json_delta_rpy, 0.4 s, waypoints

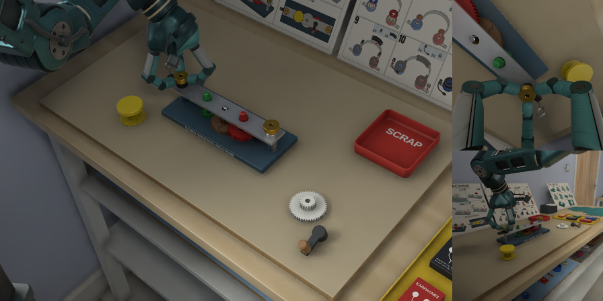R 490 -165 75, 0 0 -100, 29 96 0, 26, tips 0 -22 135, 18 11 135, -17 10 135. Base. Camera -441 -454 894, 67 16 -72, 13 -99 -9

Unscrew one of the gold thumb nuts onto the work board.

{"arm": {"position": {"x": 0.9, "y": -0.4, "z": 0.4}, "rotation": {"roll": -0.1, "pitch": -0.4, "yaw": -49.2}, "thumb": {"thumb_x": 0.0, "thumb_y": -0.8, "thumb_z": 1.8}, "index": {"index_x": -0.8, "index_y": 0.1, "index_z": 1.8}, "middle": {"middle_x": -0.4, "middle_y": 0.2, "middle_z": 1.9}}, "base": {"forward": 0.0, "left": 0.0, "turn_left": -0.1}}
